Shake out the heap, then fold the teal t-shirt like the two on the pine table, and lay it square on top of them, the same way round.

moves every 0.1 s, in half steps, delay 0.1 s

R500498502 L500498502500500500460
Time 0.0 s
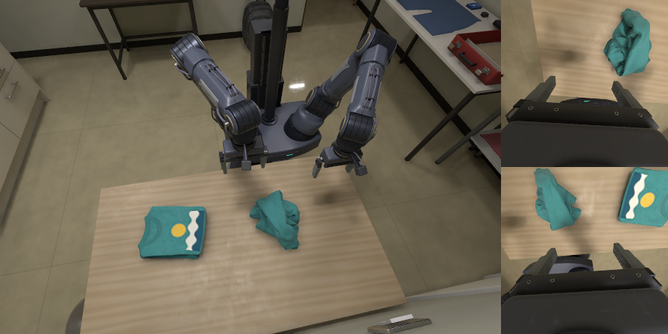C559 R495671350500600500402500481110e454616416 L570685354500600500402500481110e597616427

L497502496500500500460
L494508485500500500460
L488514471
L482520458500500500460
L476526447498500500467
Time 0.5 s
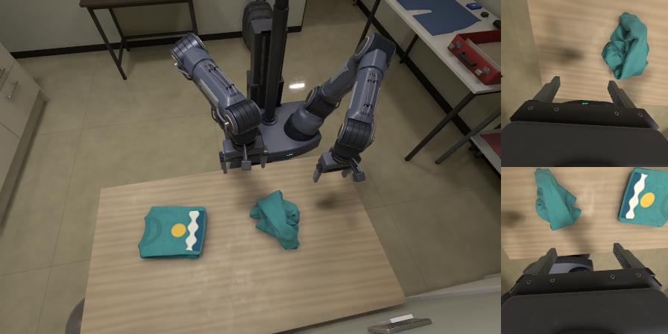C559 R495670350500600500402500481110e454616416 L567688348500600501402500481079e594618421

L473532437
L471532433
L471534433
L470534431
L472534431
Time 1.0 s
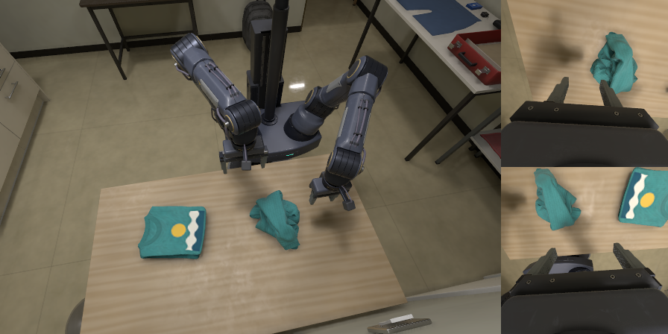C559 R495671350500600500402500481110e454616416 L559697330500600500402500481060e586627402

L473530437
L476528445
L482522456
L488514469
L494506485
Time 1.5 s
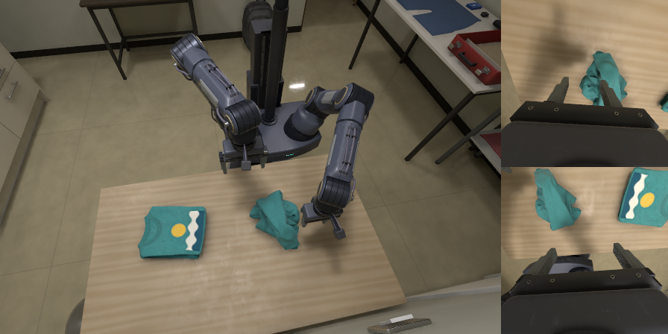C559 R495671350500600500402500481110e454616417 L553704316500600500402500481060e579636390

L497502494
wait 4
L501498504
hold
L501496504
hold
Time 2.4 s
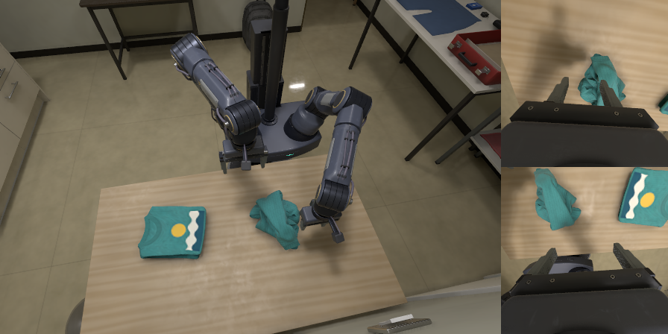C559 R495671350500600500402500481110e454616417 L553705314500600500402500481060e578638389

hold
L502500502500500500492
L500500500500496500500
L496500499500490500500
L492500497500484500500
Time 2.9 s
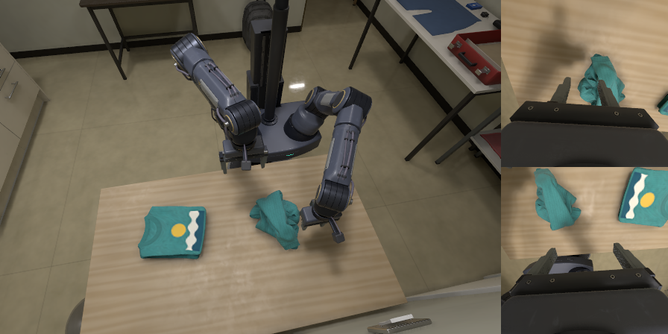C559 R495671350500600500402500481110e454616417 L552705314500600500403500478052e578639388

L489502495500478500500
L487508496500474500500
L487512494500470500500
L487514494500468500500
L489518493500468500500
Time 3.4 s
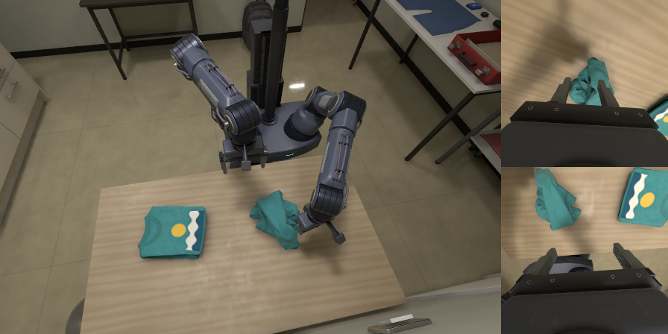C559 R495671350500600500402500481110e454616417 L549707312500600500411500453052e574641386

L489520493500470500500
L489524495500470500500
L492526497498470500500
L492530497498470500500
L494532497500470500500
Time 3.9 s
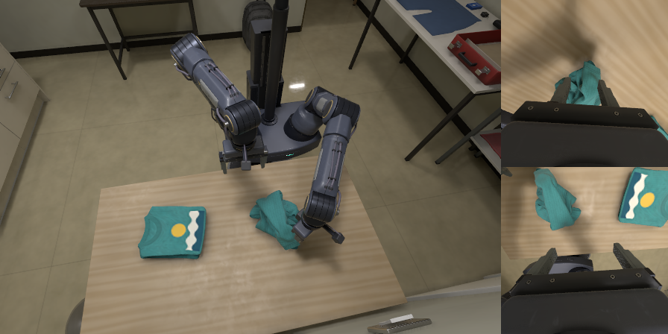C559 R495671350500600500402500481110e454616417 L546715310500600500429500430052e570644384

L495532497500468500500
L496534499500468500500
L496536501500470500500
L500536502500472500500
L500540502500472502500
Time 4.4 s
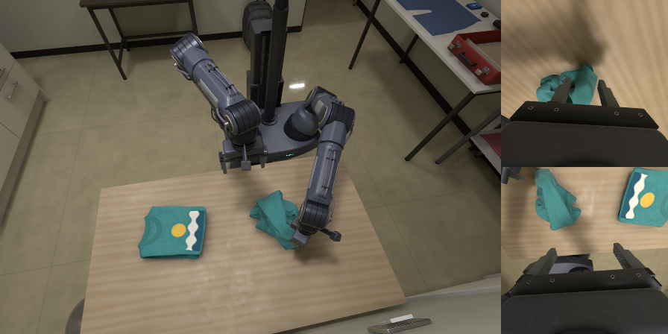C559 R495671350500600500402500481110e454616417 L545724309501600501450501413052e568647382

L500544502498484502500
L500550502498494500500
L500552502
L502548502
L502538502
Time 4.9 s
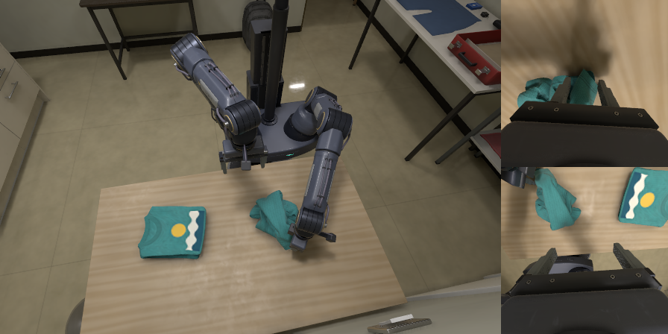C559 R495671350500600500402500481110e454616417 L544737309500600500460500409052e567651380

L500526502
L500512502
hold
hold
L500498502500502500490
hold
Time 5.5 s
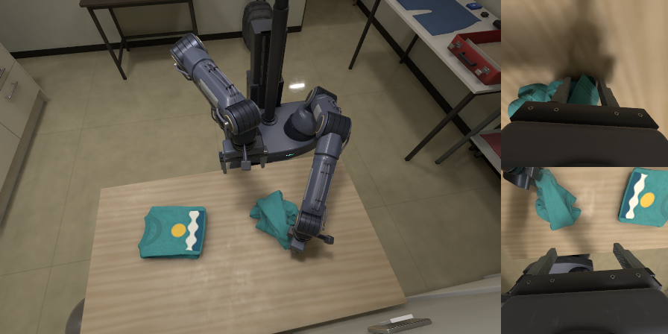C559 R495671350500600500402500481110e454616417 L545742309500600500459500409052e567654379

L500498502500500500500
hold
hold
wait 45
L502498502500500500490
hold
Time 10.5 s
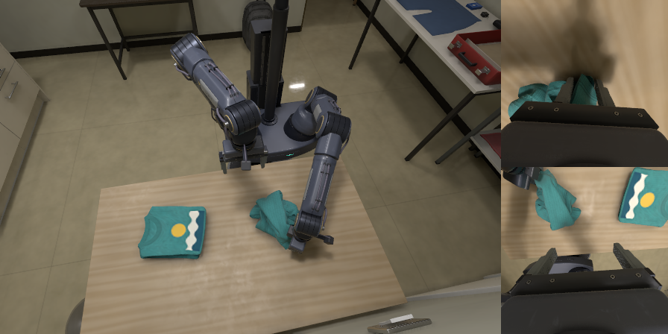C559 R495671350500600500402500481110e454616417 L544742309500600500459500409042e567654379

hold
hold
L500498502500500500497
hold
hold
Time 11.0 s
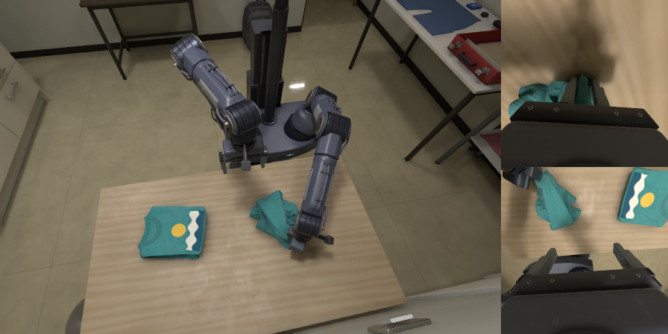C559 R495671350500600500402500481110e454616417 L545742309500600501459501409029e567654378

L500500502500500500490
L500500502500500500490
hold
hold
L502498502498500500491
hold
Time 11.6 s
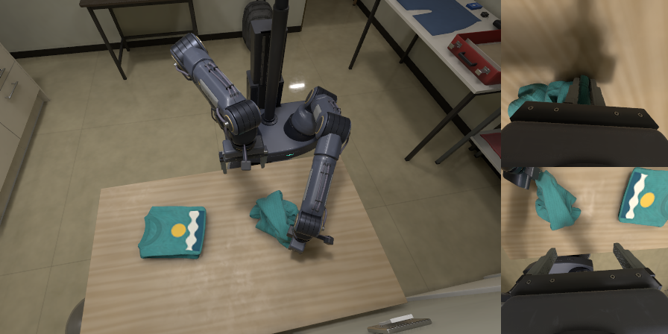C559 R495671350500600500402500481110e454616417 L544742309500600501459501409019e566654378

L500498502500500500500
L500498502
hold
L501498504500500500495
L501498504500500500495
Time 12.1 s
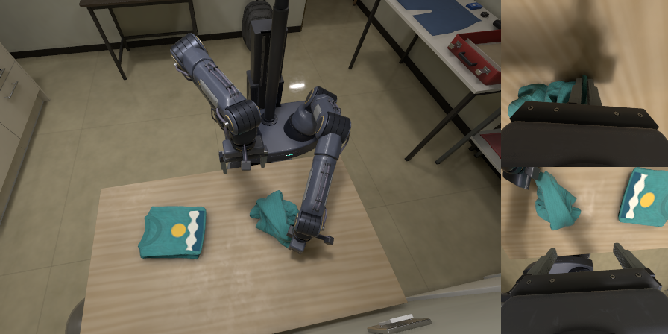C559 R495671350500600500402500481110e454616417 L545742309500600500459500409004e566654379

hold
hold
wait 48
L502490502
L502482502
L503472504
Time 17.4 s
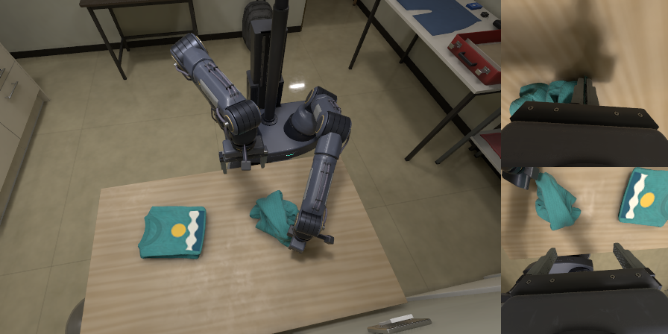C559 R495671350500600500402500481110e454616417 L545741309500600501459501409004e567653379

L503462504
L503452506
L503448508
L503446506
L503448506
